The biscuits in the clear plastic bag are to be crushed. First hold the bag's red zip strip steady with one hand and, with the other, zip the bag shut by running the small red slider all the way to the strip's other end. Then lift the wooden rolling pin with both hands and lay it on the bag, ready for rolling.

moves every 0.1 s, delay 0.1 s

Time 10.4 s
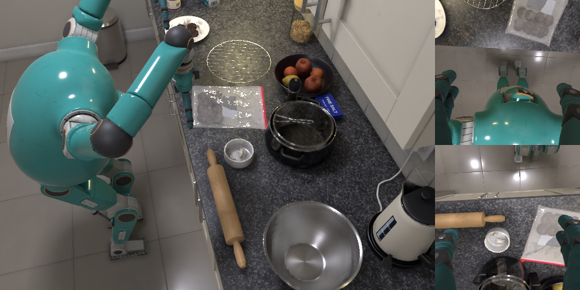C552 R476718459501600500477500597126t500425646i512574647m488574647e439680397 L457690534500600500524500403126t500575645i512426647m488426647e418667587

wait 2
R501500499
R502500497500499499500
R504500495500498498500
R506500493500497497500e494500495
R508500491500496496500e492499494
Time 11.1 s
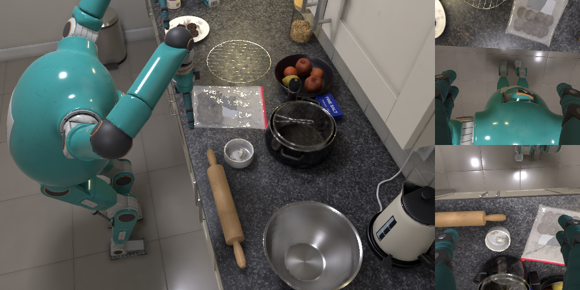C552 R477718458502600500475500597126t500425646i512574647m488574647e439681396 L457690534500600500524500403126t500575645i512426647m488426647e418667587

R509499489501495495500e491500492
R510499487501495494500e491501491
R511500484500494494500e491503490
R513500482499493493500e491504489
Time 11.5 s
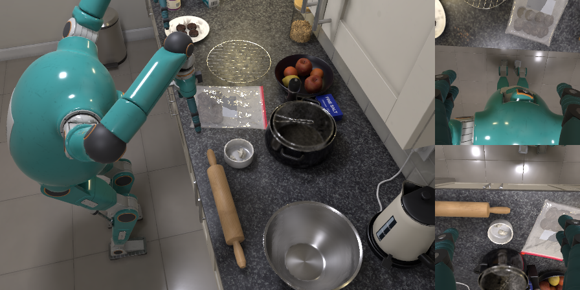C552 R481718453509600502469501595126t500425646i512574647m488574647e435681393 L457690534500600500524500403126t500575645i512426647m488426647e418667587

R514501481499492493500e490505488
R514501480499490493500e490505487
R515502479499489492500e490507486
R516503478499489491500e490509485
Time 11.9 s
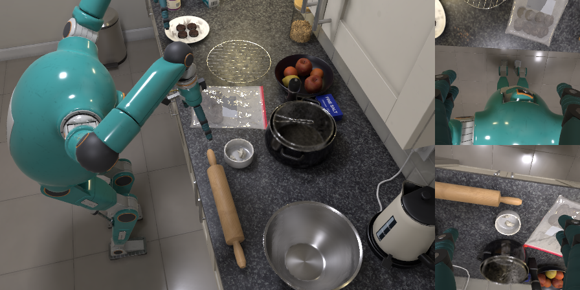C552 R487718445519598503458506590126t500425646i512574647m488574647e431683388 L457690534500600500524500403126t500575645i512426647m488426647e418667587

R516505478498488492500e491511486
R517505478497486492500e492512486
R517507479496485492500e494513486
R517509480496484491500e495514486
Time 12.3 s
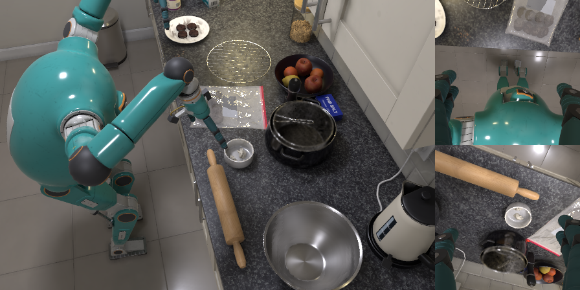C552 R494720435530595505443514581126t500425646i512574647m488574647e427688381 L457690534500600500524500403126t500575645i512426647m488426647e418667587

R517511482495482491500e497516486
R518512486494481492500e500517488
R518514490493480492500e502517490
R518515493493479492500e504518490
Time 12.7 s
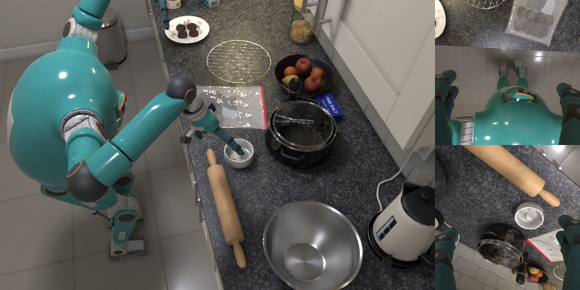C552 R502724428540591508426527562126t500425646i512574647m488574647e426695375 L457690534500600500524500403126t500575645i512426647m488426647e418667587

R518515497492477491500e506518491
R519516502491476491500e508517494
R518517507490475491500e511517496
R517516511489474491500
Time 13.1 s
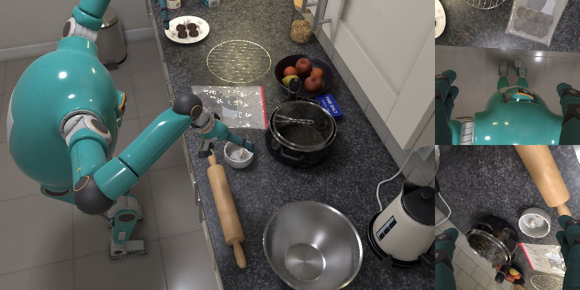C552 R510731426549587512415543530126t500425646i512574647m488574647e429702372 L457690534500600500524500403126t500575645i512426647m488426647e418667587

R516513516488473490500
R515515519487473490500
R514512523487473490500e517510504
R513511527486473489500e517507505
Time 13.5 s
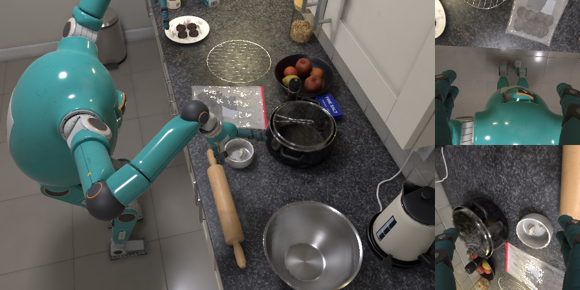C552 R517737433555582518419557487126t500425646i512574647m488574647e435709371 L457689534500600500524500403126t500575645i512426647m488426647e418667587

R512508531484471488500e517502507
R509508531484472488500e517502508
R507505530485473488500e515500508
R505506529485474489500e514498509
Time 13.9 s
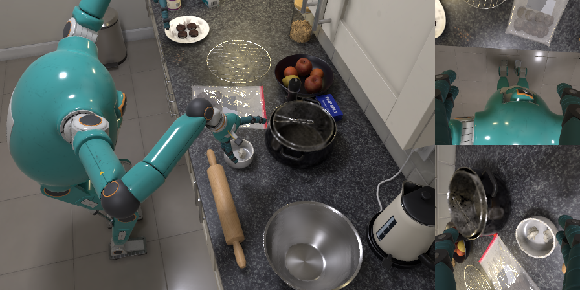C552 R523741445560577523443561445126t500425646i512574647m488574647e442710374 L457690534500600500524500403126t500575645i512426647m488426647e418667587

R504503529485475488500e513495510
R502502528485476488500e513497510
R500500527485477488500e511494510
R499501525485479488500e510492510
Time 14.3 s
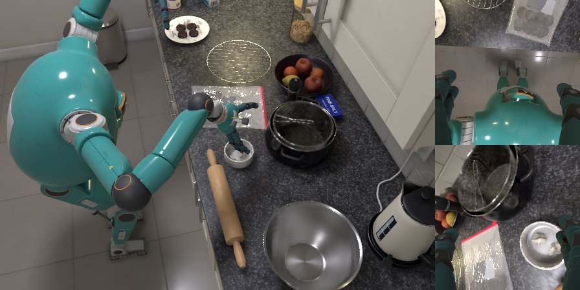C552 R524742458563572529479551417126t500425646i512574647m488574647e448709378 L457689534500600500524500403126t500575645i512426647m488426647e418667587

R498499523486481489500e508491509
R498500521487482490500e507491509
R498500518488483491500e506493508
R498499516489485491500e504491507
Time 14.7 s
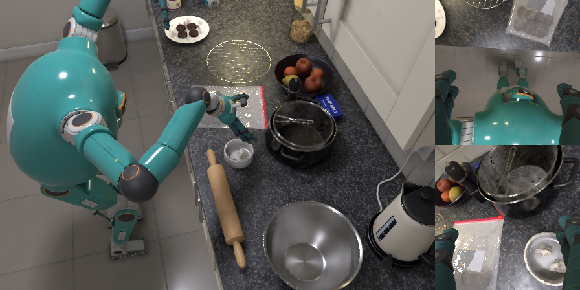C552 R524743468565568532513532406126t500425646i512574647m488574647e452706383 L457690534500600500524500403126t500575645i512426647m488426647e418667587

R497499513490487492500e503491507
R497499511491489493500e503493506
R498499509492491494500e503495505
R498499508494492495500e502495505
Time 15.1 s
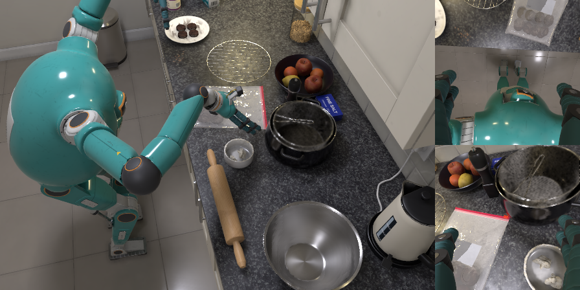C552 R523742475567566535535514407126t500425646i512574647m488574647e454702385 L457689534500600500524500403126t500575645i512426647m488426647e418667587

R498499506496494496500e501496504
R499500504497496498500
R499500502498498499500
hold
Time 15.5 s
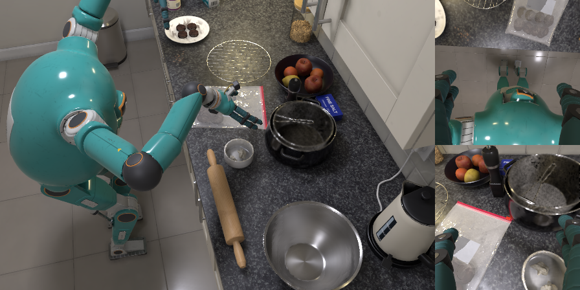C552 R522742477567564537544505410126t500425646i512574647m488574647e455700387 L457690534500600500524500403126t500575645i512426647m488426647e418667587

hold
Rt500501500i500499500m500499500 L501501500t500499500i500501500m500501500
R500501501t500509500i500491500m500491500 L505505500499501499500t500491500i500509500m500509500
R500503502t500512500i500488500m500488500 L510510500497503497500t500488500i500512500m500512500
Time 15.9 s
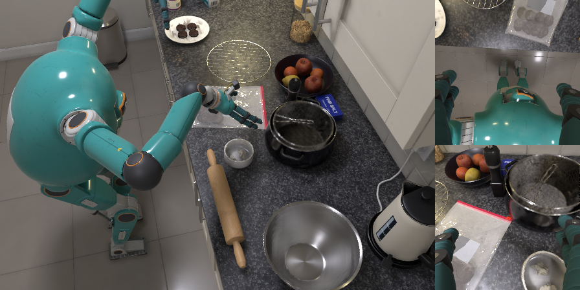C552 R522742477567564536545504411126t500426646i512573647m488573647e455700387 L457690534500600500524500403126t500574646i512427647m488427647e418667587

R500505504t500511500i500489500m500489500 L516516499496505495500t500489500i500511500m500511500
R500505505t500508499i500490499m500490499 L521520499495506494500t500492500i500511500m500511500
R500505506t500506500i500489500m500489500 L523522499495506493500t500493500i500511500m500511500
R500505506t500506500i500489500m500489500 L524523499495506493500t500494500i500511500m500511500
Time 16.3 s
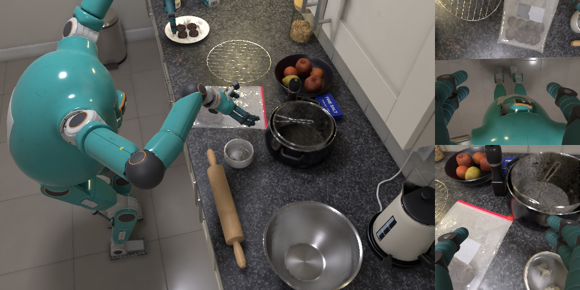C552 R522744479567564536544504411100t500440646i512557647m488557647e456701388 L465697534507600494516493402101t500560646i512442647m488442647e421671591

R500505506t500506500i500488500m500488500 L523523499495507493500t500494500i500511500m500511500
R500506505t500507500i500489500m500489500 L523523499495507493500t500494500i500511500m500511500
R499506505t500508500i500489500m500489500 L523522499495506492500t500493500i500511500m500511500
R499506505t500509500i500488500m500488500 L524522499495506492500t500492500i500511500m500511500e503513512
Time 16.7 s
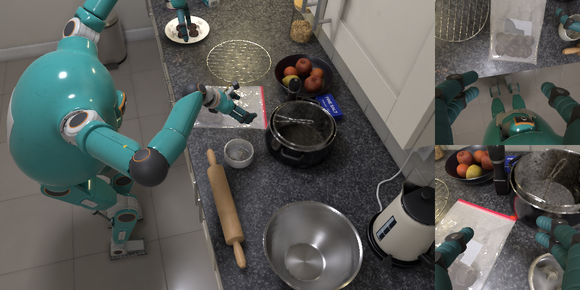C552 R522746482567564536544504411079t500447646i512544647m488544647e458701390 L475707533516598486505485401080t500553646i512456647m488456647e424677596

R500505506t500509500i500495500m500495500 L524523500495506492500t500491500i500512500m500512500
R500505506t500509500i500495500m500495500 L523523500495506492500t500491500i500512500m500512500
R500506506t500508500i500497500m500497500 L523523500496506492500t500491500i500512500m500512500
R499506506t500501500i500499500m500499500 L523522499496506492500t500490500i500513500m500513500
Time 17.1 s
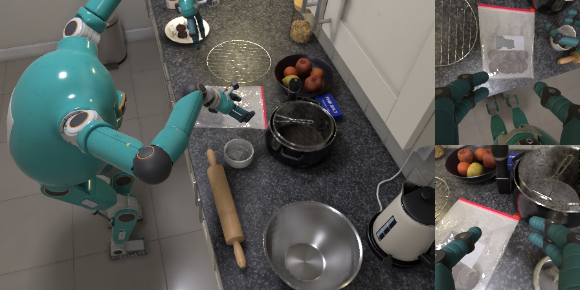C552 R522748484567564536544504411060t500458646i512536647m488536647e460701392 L486717533526594477494478403056t500543646i512469647m488469647e426684601

R500506505t500508499i500491499m500491499 L523522499496506492500t500488500i500513500m500513500
R500505505t500503500i500498500m500498500 L523523500496506492500t500488500i500506500m500506500
R500505505t500505500 L524524500496506491500t500487499i500506499m500506499
R500505506 L523523500497506491500t500487499
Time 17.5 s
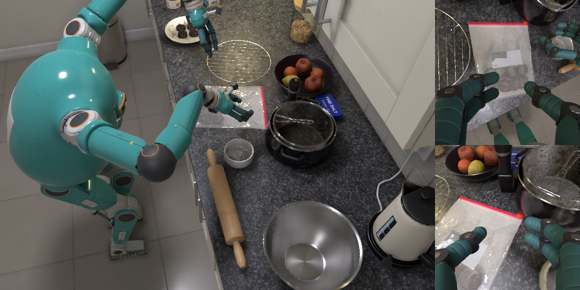C552 R522751487567564536544504411050t500464646i512531647m488531647e462702394 L496727532534589469482474405031t500529646i512481647m488481647e428691605

R500506506i500502500m500502500 L523523501497505491500t500496499i500505499m500505499e503515507
R499506505e504498506 L523523501497505491500t500487495i500512496m500512496e502516507
R499506505 L523523502497505491500t500497500i500501500m500501500e504518507
R500504506 L522522502497505491500t500489497i500506498m500506498e505519506
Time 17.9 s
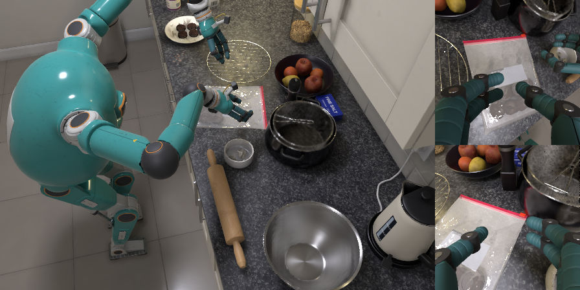C552 R521753489567564536544504411050t500465646i512533647m488533647e464702396 L506737532543582462471473408010t500516643i512490645m488490645e430698608

R500505505 L520521503497504492500t500503502i500494502m500494502e503517506
R500504504 L516517503498504493500t500502502e502512504
R499503503 L512513503499503495500e501511504
R500502502 L508508502499502496500e502508502
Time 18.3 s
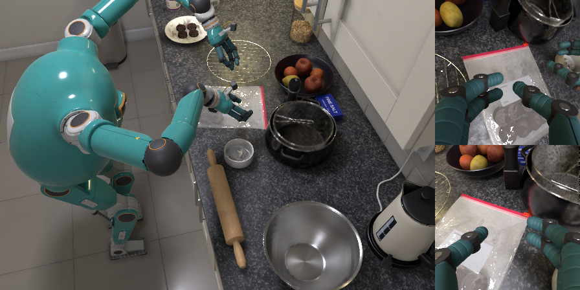C552 R521755491567564536544504411051t500466646i512533647m488533647e466702398 L514745533549576457462474411014t500516645i512486646m488486646e432705610

L504505501
hold
L500502500
hold
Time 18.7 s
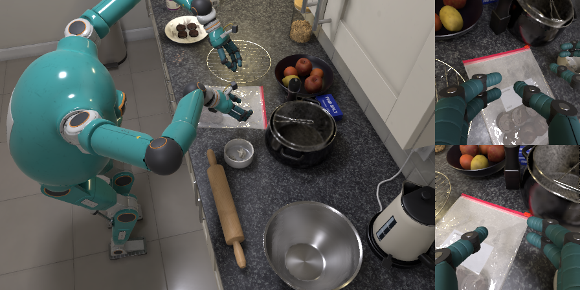C552 R521756491567564536545504411051t500466646i512533647m488533647e466702399 L516747534550574456460474412015t500517646i512485646m488485646e432707611

hold
hold
R504505505 L501501499
R510511510 L503503499
R516518517 L505506498
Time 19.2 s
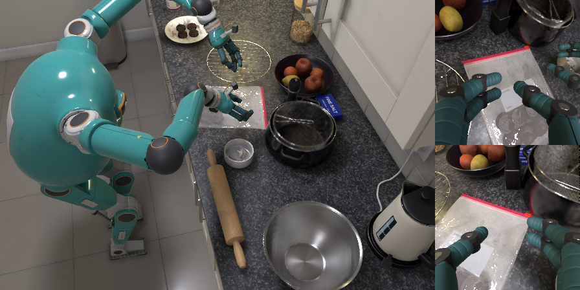C552 R522757493567564537545504411051t500466646i512533647m488533647e467702400 L516747533550574456460474412015t500517646i512484646m488484646e432708611

R520523521 L507506498
R521527522 L507507497
R519528519 L507507497
R513525512 L506507497
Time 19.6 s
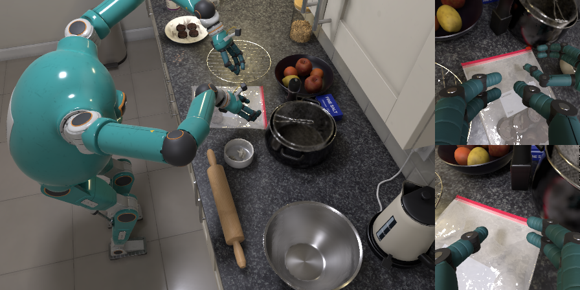C552 R531767501567565536544504411051t500466646i512533647m488533647e474707409 L519750532550574456460474412015t500517646i512484646m488484646e434709609

R506520505e506508508 L506506497
R502514501 L506506497
R500509500 L505505497
R500506500 L504503498
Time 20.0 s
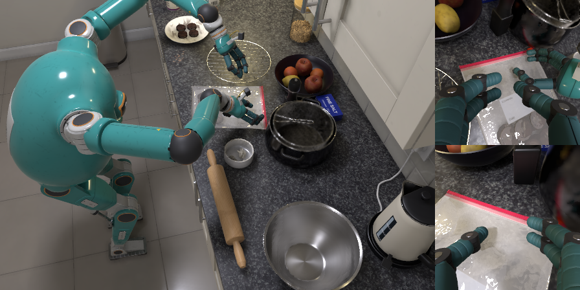C552 R534775504567564536544504411051t500466646i512533647m488533647e478712414 L521753531550574456460474412015t500517646i512484646m488484646e437711607

R500504500 L502503499
R500504500
hold
L501500500
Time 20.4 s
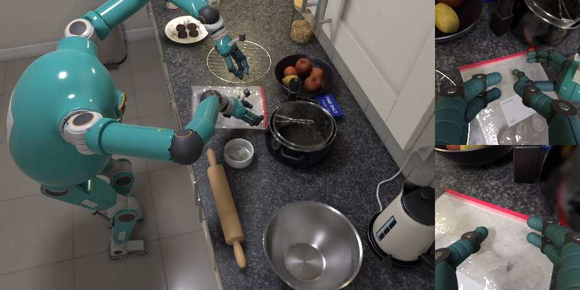C552 R534776504568564536545504411051t500466646i512533647m488533646e478713414 L522754531550574456460474412015t500517646i512484646m488484646e437711607

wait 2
R498503500 L502501498
R496502500 L504503496
R492502499 L506505495
R488502499 L507506494
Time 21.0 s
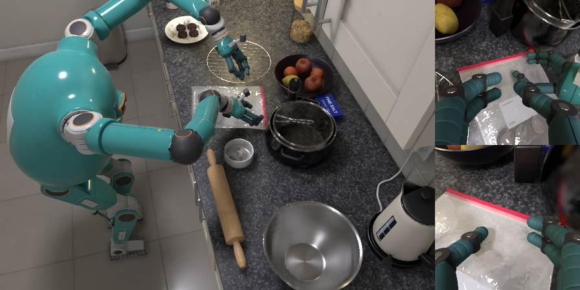C552 R533776504568564536545503411051t500466646i512533647m488534647e478713414 L523754530550574456460474412015t500517646i512484646m488484646e438712606

R485502500m500498501 L508506493
R485502500 L509507493
R486502499m500498500 L509507494
R488502500 L508507493
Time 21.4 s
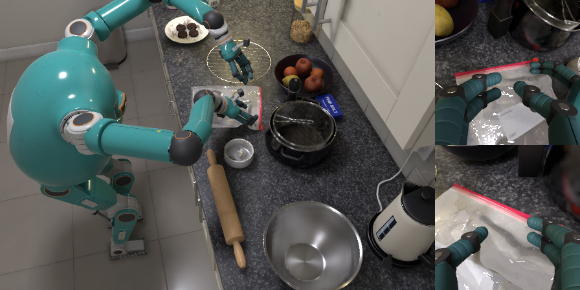C552 R528776504568564536545504411051t500466646i512533647m488533647e478713413 L526757527550574456460474412015t500517646i512484646m488484646e441714602

R491503500 L508507493
R495502500 L508507492
R497499499 L508507493
R499496499 L507508493
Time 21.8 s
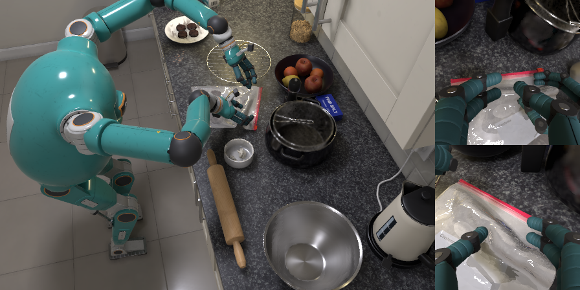C552 R524776504568564536545504411050t500466646i512533647m488533647e478713413 L530760524550574456460474412015t500517646i512484646m488484646e444715599

R502492497 L507507493
R506490495 L507507492
R511489489m500501500 L507508493
R514491484e492493488 L506509493
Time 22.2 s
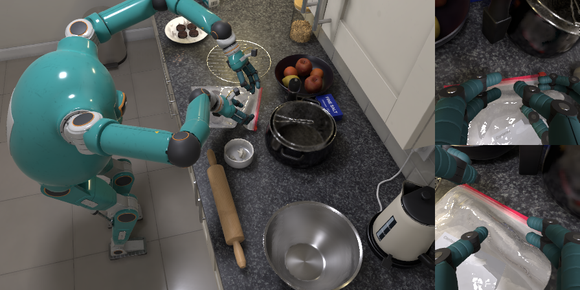C552 R525773503567564536544504410050t500466646i512533647m488532647e477711411 L533763521550574456460474412015t500517646i512484646m488484646e447718595

R515496480e491495485 L505508494
R515501479e492499485 L504506494e503501494
R512503482 L503505497
R509500487 L502501497
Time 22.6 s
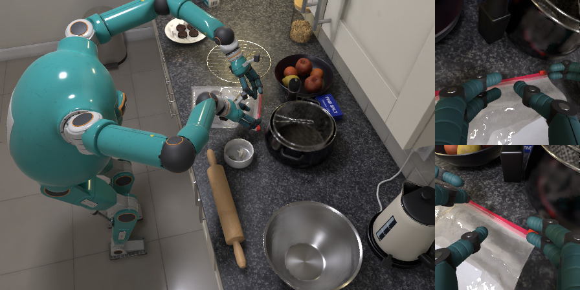C552 R531772495567565536545504411050t500466646i512533647m488533647e473710405 L535767518550575456460474412015t500517646i512484646m488484646e449719592

R504503493
hold
R500500500
hold
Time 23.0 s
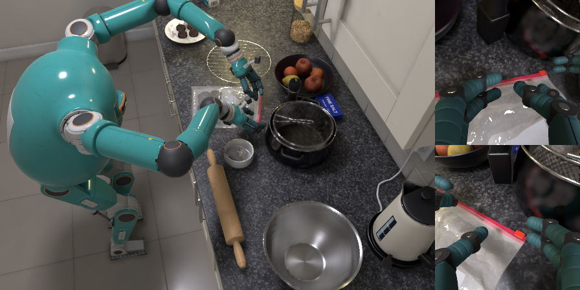C552 R534772491567564537545504411050t500466646i512533647m488533647e472710403 L536768517550574456460474412015t500517646i512484646m488484646e449719591

hold
hold
hold
hold
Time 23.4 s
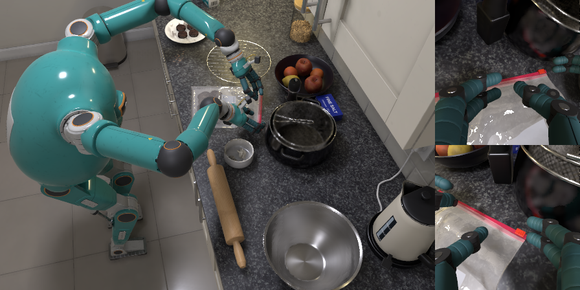C552 R534771491567564536544504411050t500466646i512533647m488533647e472710403 L536767517550574456460474412015t500517646i512484646m488484646e449719591

L507505497
L514510494
L513515493
L509516495
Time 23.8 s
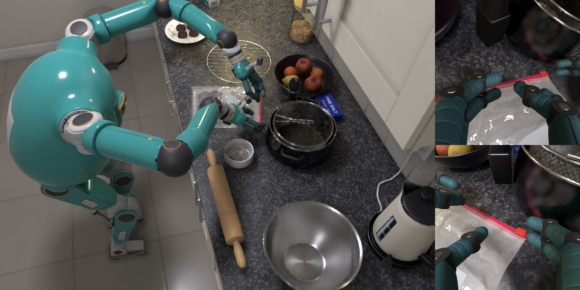C552 R534771491567564536545504411050t500466646i512533647m488533647e472710403 L538770516550574456460474412015t500517646i512484646m488484646e451721588

L505513498
L502509500
L500507500
L500507500
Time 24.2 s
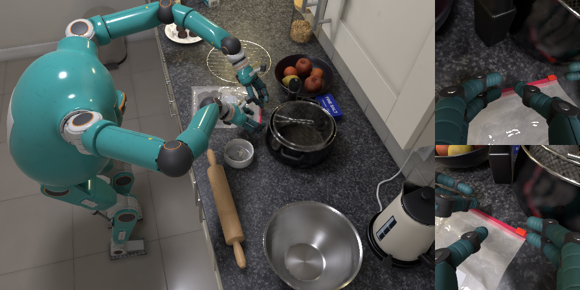C552 R534771491567564536544504411050t500466646i512533647m488533647e472710403 L541775515550574456460474412015t500517646i512484646m488484646e452725586

hold
hold
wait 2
L500502500
L500504500
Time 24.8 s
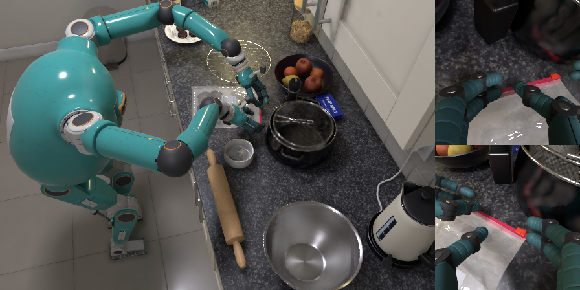C552 R534771491567564536544504411050t500466646i512533647m488533647e472710403 L541777515550574456460474412015t500517646i512484646m488485646e453726586

hold
Lm500499501
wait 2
Lm500498502
R502502501 L499504499m500497502
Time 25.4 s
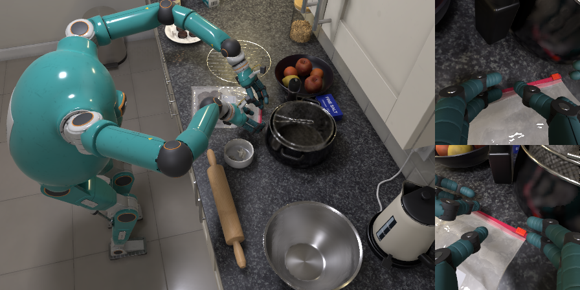C552 R534772491567564536544504411050t500466646i512533647m488533647e472710403 L541777515550574456460474412015t500517646i512484646m488486646e452726586

R505505503 L499505499
R506506503
R505506502
R502506502 Lm500496502
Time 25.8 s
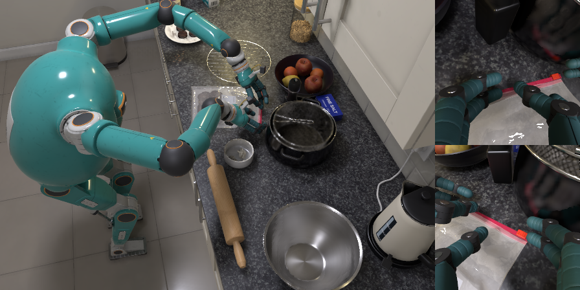C552 R535773492567564536544504410050t500466646i512533647m488533647e473711404 L541777515551574456460475412015t500517646i512484646m488486646e452726586

R501505501
R501503500 Lm500495502
hold
hold
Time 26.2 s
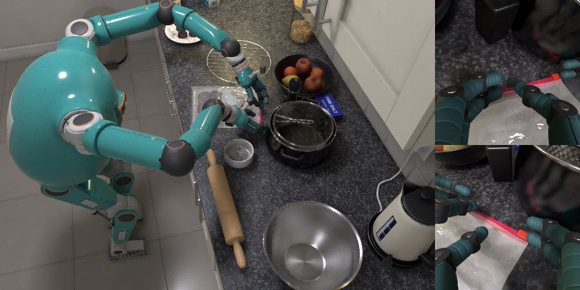C552 R536775493567564536545504411050t500466646i512533647m488533647e474712405 L541777515551574456460475412015t500517646i512484646m488486646e452726586

R500502501 Lm500494502
R501502502
R501502503
R501502503 L500506500m500494502
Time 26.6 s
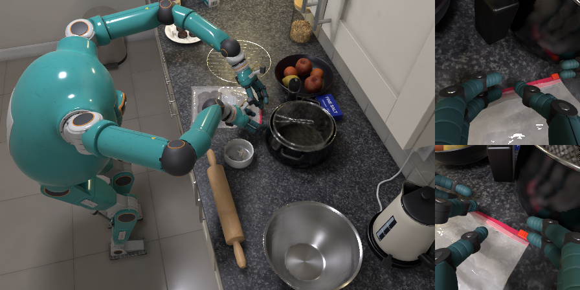C552 R536775493568564536544504410051t500466646i512533647m488534647e474712405 L541777515551574456460475412015t500517646i512484646m488485646e452726586

R501502504m500499500
R501502504
R501502504m500497500 Lm500493502
R501502505
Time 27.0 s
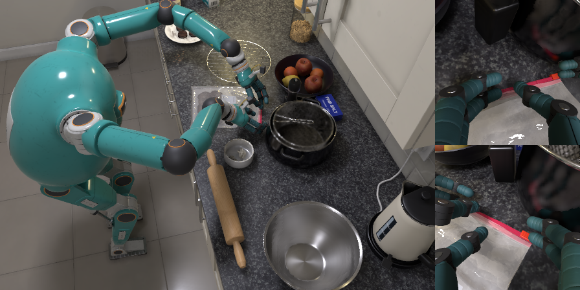C552 R536775494568564536544503410052t500466646i512533647m488536646e474712406 L541777515551574456460475412015t500517646i512484646m488485646e452726586

R501502505m500495500
R501502506m500494500
R501502507m500493500
R500502508m500493500 Lm500493503
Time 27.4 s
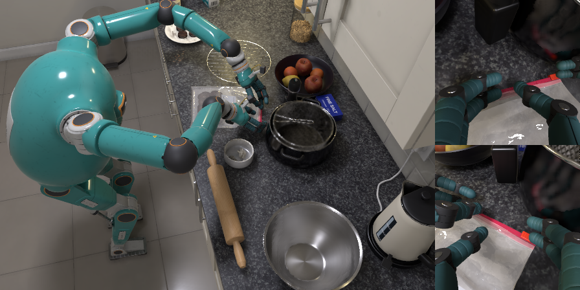C552 R536775495568564536544503410052t500466646i512533647m488536647e475713407 L541777515551574456460474412015t500517646i512484646m488485646e452726586

R500502510m500493500
R501503513m500492500 Lm500492503
R501503515e505498511
R501503514m500492500
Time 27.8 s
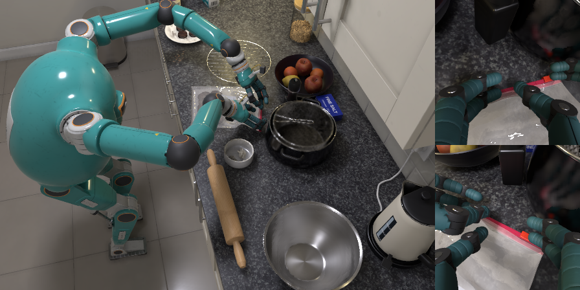C552 R536775499568564536544503410052t500466646i512533647m488535647e477713410 L541777515551574456460474412015t500517646i512484646m488485646e452726586

R501503515m500491499
R501503515
R501503515 Lm500492503
R501502514m500491499
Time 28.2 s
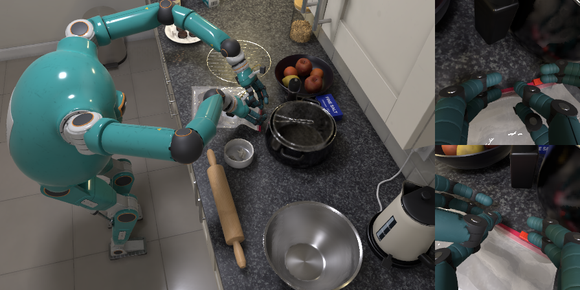C552 R537775504568564536544503410051t500466646i512533647m488534647e478713415 L541777515551574456460474412015t500517646i512484646m488485646e453726586

R501502515m500491499
R501502514
R500498509m500491499
R499494501
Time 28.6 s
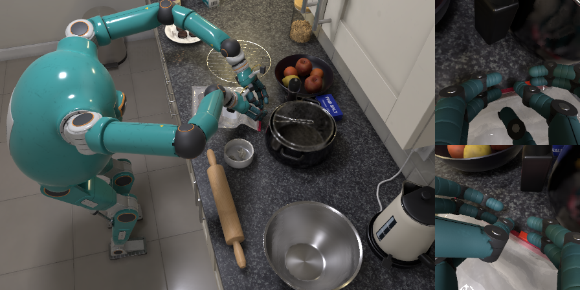C552 R537775509568564536544503410051t500466646i512533647m488534647e480713420 L541777515550574456460474412015t500517646i512484646m488485646e453726586

R498492491 Lm500491503
R497493481
R496496475m500504501
R495499473m500507501e488496476 Lm500491504
